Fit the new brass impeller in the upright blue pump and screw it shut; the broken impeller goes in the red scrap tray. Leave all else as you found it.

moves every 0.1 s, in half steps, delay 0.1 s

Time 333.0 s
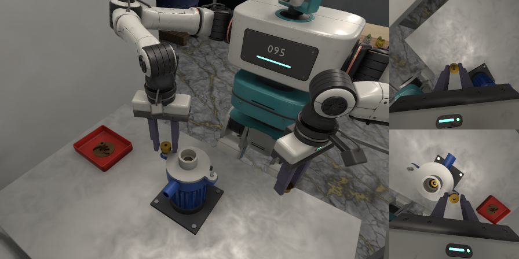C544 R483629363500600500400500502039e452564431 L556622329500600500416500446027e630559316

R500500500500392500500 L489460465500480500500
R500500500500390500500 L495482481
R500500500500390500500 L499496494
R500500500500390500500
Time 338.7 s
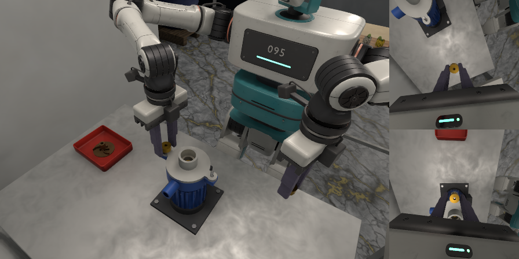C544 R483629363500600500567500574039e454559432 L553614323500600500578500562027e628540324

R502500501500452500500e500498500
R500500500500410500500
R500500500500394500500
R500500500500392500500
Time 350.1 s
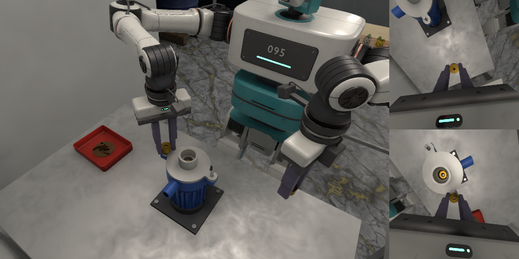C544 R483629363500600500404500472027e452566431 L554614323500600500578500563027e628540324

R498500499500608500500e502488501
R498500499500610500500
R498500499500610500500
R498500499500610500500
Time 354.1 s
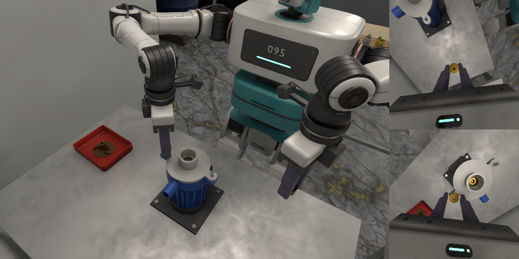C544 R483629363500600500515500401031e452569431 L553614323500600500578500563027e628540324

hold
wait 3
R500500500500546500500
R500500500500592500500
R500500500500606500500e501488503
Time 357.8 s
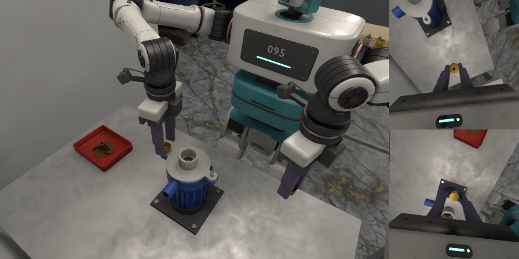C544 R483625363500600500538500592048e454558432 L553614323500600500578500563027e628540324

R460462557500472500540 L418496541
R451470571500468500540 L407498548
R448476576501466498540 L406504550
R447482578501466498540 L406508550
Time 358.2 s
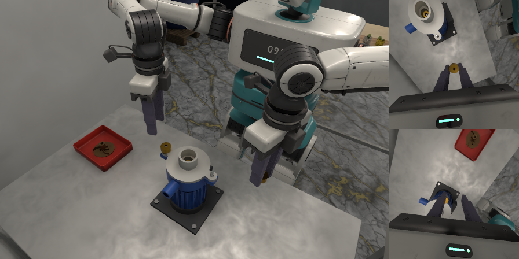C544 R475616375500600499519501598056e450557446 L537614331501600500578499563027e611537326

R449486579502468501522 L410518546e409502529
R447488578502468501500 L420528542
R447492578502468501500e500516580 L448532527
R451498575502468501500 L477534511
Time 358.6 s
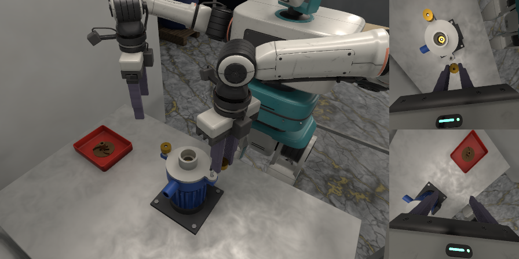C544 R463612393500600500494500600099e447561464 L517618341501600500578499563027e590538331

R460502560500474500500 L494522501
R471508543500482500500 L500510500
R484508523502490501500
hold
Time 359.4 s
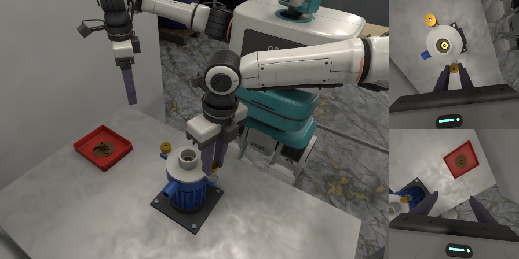C544 R454613407500600500473500596099e448566479 L514623343500600500578500563027e587540332

L501510498
L501512498
L500514500
L502520501
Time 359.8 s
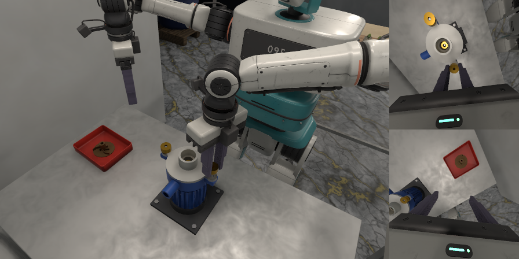C544 R454613407500600500473500596099e448566479 L514625342500600500578500563027e587541331

L500526500
R500500500 L500516500
hold
hold
L500504500500548500500
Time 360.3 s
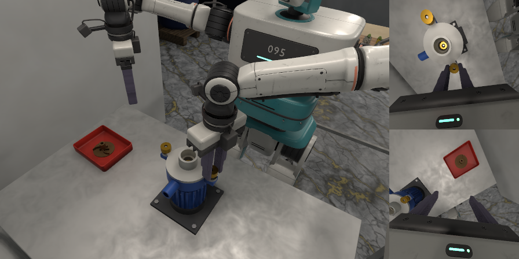C544 R454613407500600500473500596099e448566479 L514628343500600500578500563027e586542331

L500504500500594500500
L498504499500608500500
L498504499500610500500
L498504499500610500500
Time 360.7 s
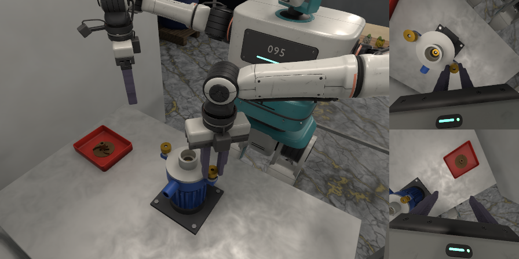C544 R454613407500600500473500596099e448566479 L514628343500600500599500513027e586546328

L498504499500610500500
L498504499500612500500
L498504499500612500500e501518491
L500504500500610500500
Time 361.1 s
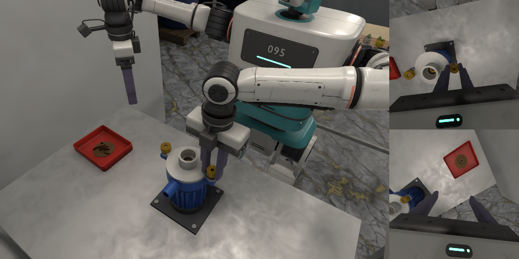C544 R454613407500600500473500596099e448566479 L514628343500600500576500435027e586552326

L500504500500610500500
L497504501500612500500
L497504501500612500500
L499504502500610500500
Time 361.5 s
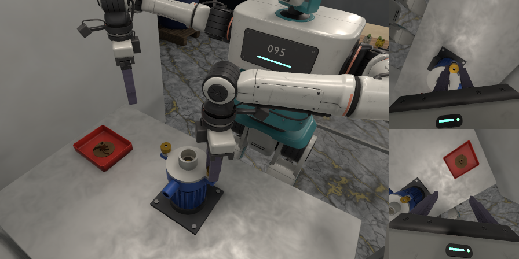C544 R454613407500600500473500596099e448566479 L514628343500600500502500400027e587555324

L500504500500610500500e500514496
L500504500500612500500
L499504502500612500500
L499504502500610500500
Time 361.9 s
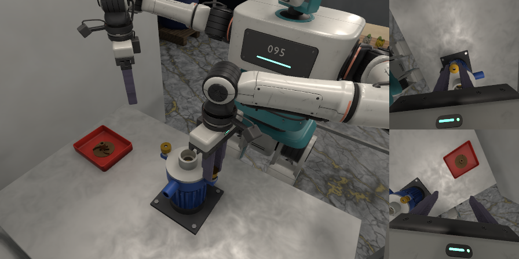C544 R454613407500600500473500596099e448566479 L514628343500600500427500432027e587559323

L499504502500610500500
L500504500500612500500
L500504500500612500500e499510497
L500504500500610500500
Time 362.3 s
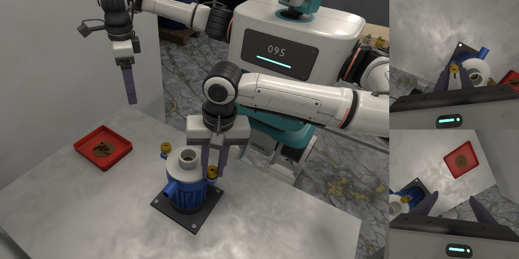C544 R454613407500600500473500596099e448566479 L514628343500600500400500508027e587563322

L500504500500610500500
L500504500500610500500
L500504500500604500512
L500504500500564500500
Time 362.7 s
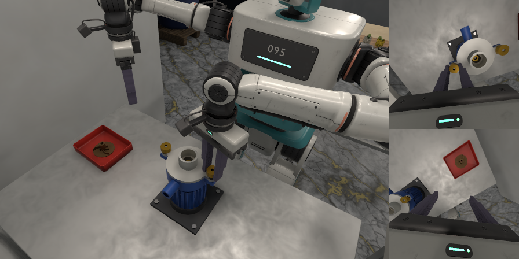C544 R454613407500600500473500596099e448566479 L514628343500600500439500579027e586565321

L500504500500522500500
hold
L500500500500494500500
L500500500500458500500
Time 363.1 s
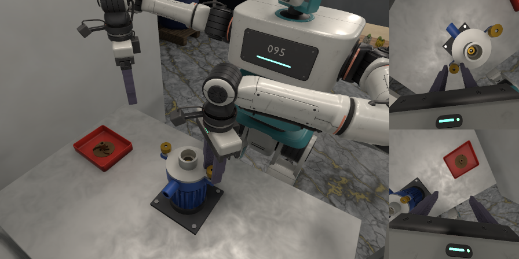C544 R454613407500600500473500596099e448566479 L514629343500600500464500593039e586566321

L498500499500418500500e501486503
L498500499500402500500
L500498500500400500500
L502500501500400500500
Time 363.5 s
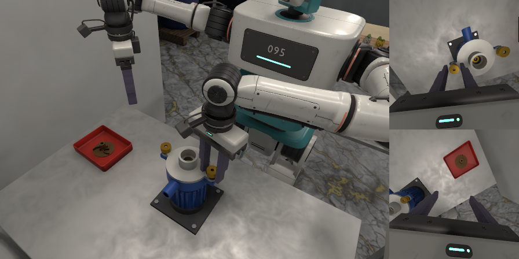C544 R454613407500600500473500596099e448566479 L514629343500600500423500564039e586564322

L500500500500398500500
L500500500500398500500
L500500500500400500500e502484504
L500500500500400500500
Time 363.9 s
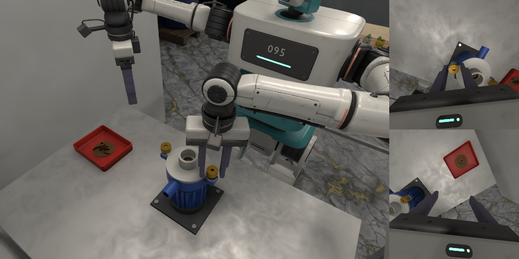C544 R454613407500600500473500596099e448566479 L514629343500600500400500492039e586562322

L500498500499398502500
L500498500500398500500
L500500500502400501500
L500500500500400500500
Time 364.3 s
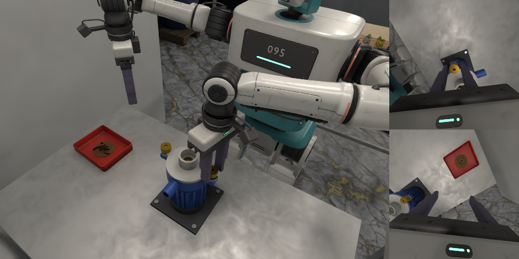C544 R454613407500600500473500596099e448566479 L514629343500600500435500424039e586559323

L500500500500400500500e499482506
L499500502500398500500
L499500502500398500500
L500500500500400500500
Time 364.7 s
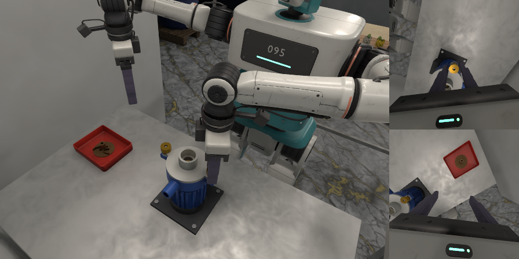C544 R454613407500600500473500596099e448566479 L514629343500600500506500400039e587556324

L500498500499400502500
L500500500500398500500e501476510
L501500498500404500461
L500498500500436500500
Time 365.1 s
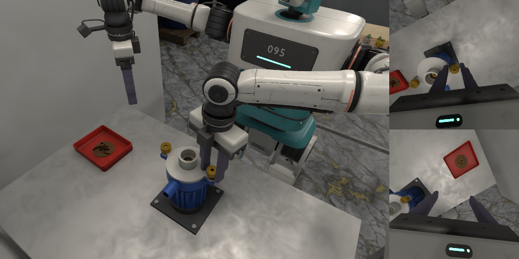C544 R454613407500600500473500596099e448566479 L514629343500600500574500433039e587552326

L500500500500472500500
L500500500500490500500
hold
hold
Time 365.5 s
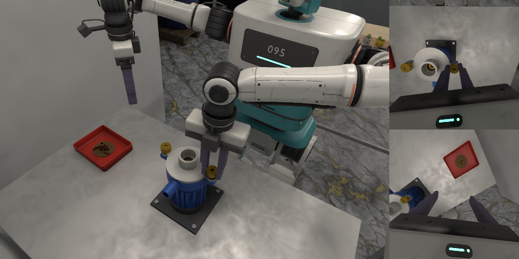C544 R454613407500600500473500596099e448566479 L514629343500600500591500459027e587550327

hold
hold
L500500500500548500500
L500500500500594500500
L500502500500608500500
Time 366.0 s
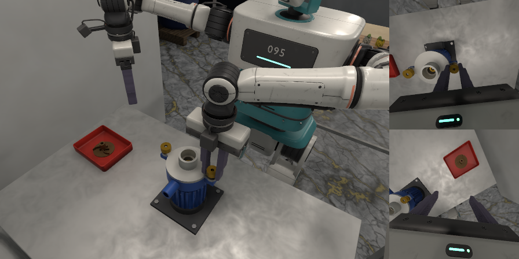C544 R454613407500600500473500596099e448566479 L514629343500600500578500438027e587551326

L500500500500608500500
L500500500500610500500
L498500499500610500500
L498500499500608500500e498512496
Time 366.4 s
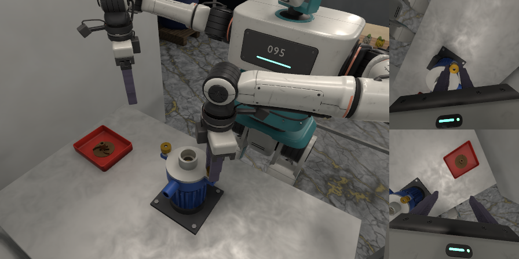C544 R454613407500600500473500596099e448566479 L514629343500600500507500400027e587555324

L498500499500608500500
L500500500500610500500
L500500500500610500500
L500500500500610500500
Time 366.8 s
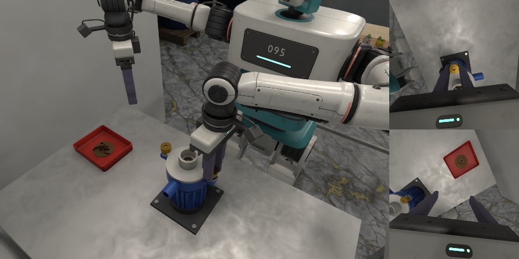C544 R454613407500600500473500596099e448566479 L514629343500600500431500428027e587559323

L498500499500610500500
L498500499500610500500e498508499
L498500499500608500500
L500500500500608500500
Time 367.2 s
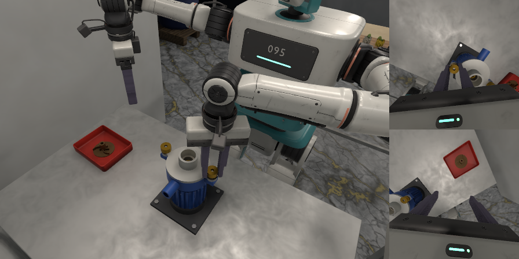C544 R454613407500600500473500596099e448566479 L514629343500600500400500504027e586562322

L500500500500610500500
L500500500500610500500
L499500502500610500500
L500500500500610500500
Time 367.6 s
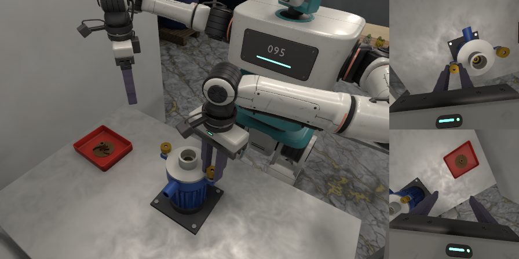C544 R454613407500600500473500596099e448566479 L514629343500600500436500577027e586565322

L500500500500602500512
L500500500500562500500e500500500
L500500500500522500500
hold
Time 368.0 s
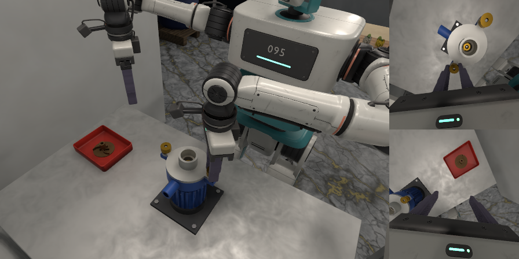C544 R454613407500600500473500596099e448566479 L514629343500600500490500599035e586567321

L500502500500492500500
L500500500500452500500
L500500500500412500500
L500500500500394500500
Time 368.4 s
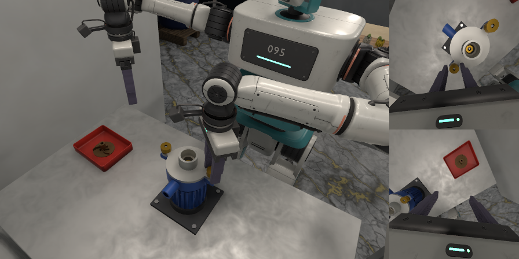C544 R454613407500600500473500596099e448566479 L514629343500600500466500594039e586566321

L500500500500390500500
L500500500500390500500e501486503
L499500502500390500500
L500500500500390500500
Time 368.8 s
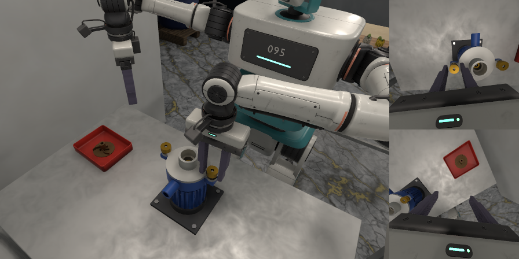C544 R454613407500600500473500596099e448566479 L514629343500600500407500538039e586564322

L498500499500392500500
L500500500500392500500e502482504
L502500501500390500500
L500498500499390502500
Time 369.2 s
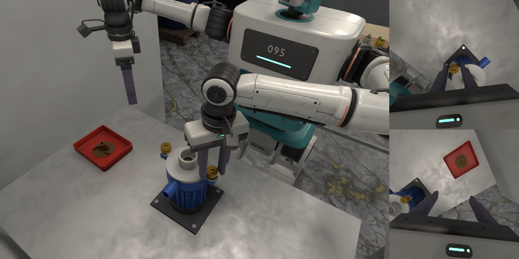C544 R454613407500600500473500596099e448566479 L514629343500600500410500457039e586561323

L500500500499392502500
L500500500500392500500
L500500500502390501500
L500500500500390500500e500480507
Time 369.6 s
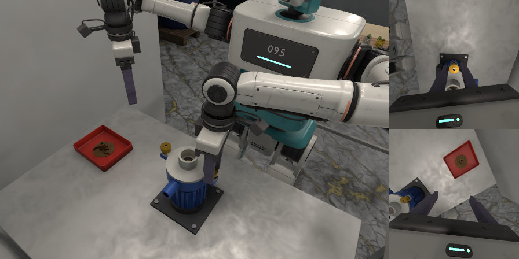C544 R454613407500600500473500596099e448566479 L514629343500600500472500404039e586558323

L500500500500392500500
L499500502500392500500
L500500500500390500500
L500500500500390500500
